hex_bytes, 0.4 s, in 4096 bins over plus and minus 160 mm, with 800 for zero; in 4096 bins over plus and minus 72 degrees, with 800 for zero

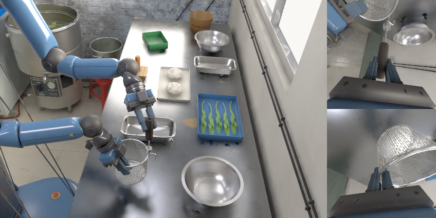R -97 901 737, 49 87 -7, 23 -5 97, 10. L -19 735 789, 37 54 -76, 90 0 44, 25. Base. Camera 1796, 3 64 77, 100 -4 0

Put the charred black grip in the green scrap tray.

7FD7FE8067FE8077FF9E85CB8514EC7F9821826FED800800800
